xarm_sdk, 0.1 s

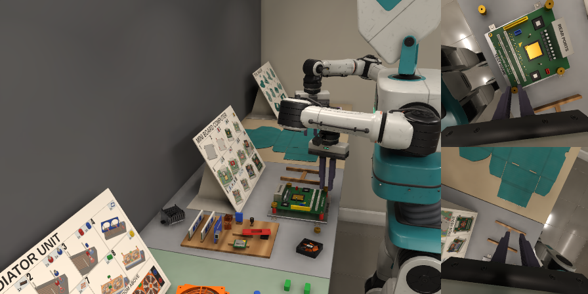R 370 -310 168, 0 0 -100, -97 -23 0, 26. L 280 -76 52, 0 0 -100, 97 -26 0, 18. Base. Camera 193 1304 722, 31 -88 -36, -95 -32 -3
right.set_servo_cartesian([369.7, -310.0, 167.7, 179.9, 0.0, -76.8])
right.set_gripper_position(175)
left.set_servo_cartesian([280.2, -76.2, 51.5, -179.9, -0.1, 75.2])
left.set_gripper_position(120)
base.move(0.0, 0.0, 0.0)

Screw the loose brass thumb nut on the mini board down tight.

right.set_servo_cartesian([369.8, -310.2, 168.1, 180.0, 0.0, -76.8])
right.set_gripper_position(173)
left.set_servo_cartesian([280.2, -76.2, 51.5, -179.9, -0.1, 46.2])
left.set_gripper_position(92)
base.move(0.2, 0.0, 0.0)
